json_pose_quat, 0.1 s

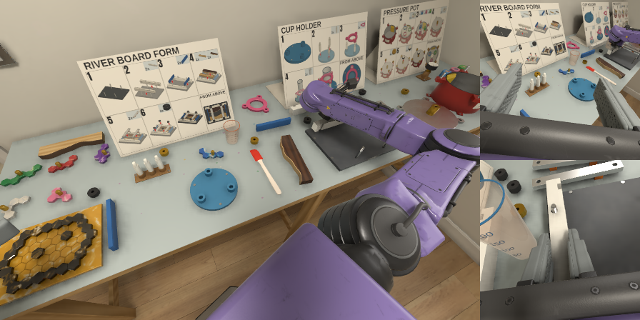R 321 -733 60, -24 -79 -57, -96 29 0, 23. L 411 141 295, 41 -89 -20, -91 -41 -2, 94. Base. Head -40 52. Camera 108 -49 546, 48 -40 -78, -64 -77 0
{"right": {"position": [0.321, -0.733, 0.060], "rotation": [0.375, 0.526, -0.712, 0.276], "gripper": 0.023}, "left": {"position": [0.411, 0.141, 0.295], "rotation": [0.335, 0.649, -0.425, 0.535], "gripper": 0.094}, "base": [0.000, 0.000, 0.000], "head": [-0.699, 0.900]}

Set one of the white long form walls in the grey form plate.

{"right": {"position": [0.321, -0.733, 0.046], "rotation": [0.374, 0.527, -0.712, 0.275], "gripper": 0.000}, "head": [-0.696, 0.900]}
